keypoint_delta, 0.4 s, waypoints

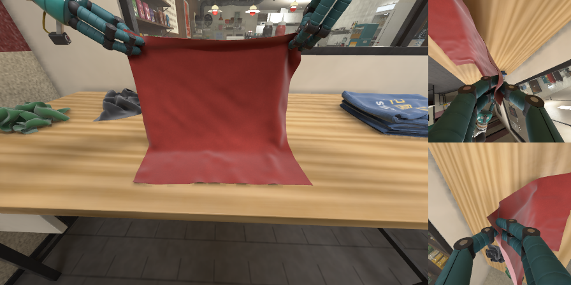R 181 -2 373, -19 86 47, -16 44 -88, 0, tips 0 -7 146, 12 1 146, -12 3 147. L -172 1 378, 78 54 32, -14 -34 93, 0, tips 0 6 146, 12 -5 148, -12 -5 148. Base. Head 0 35. Camera 1060, 0 57 82, 100 0 0

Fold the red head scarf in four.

R498533535500498503500499503t500509496i500493497m500492497 L500531533494504507495505507t500490496i500509496m500510496 E500500
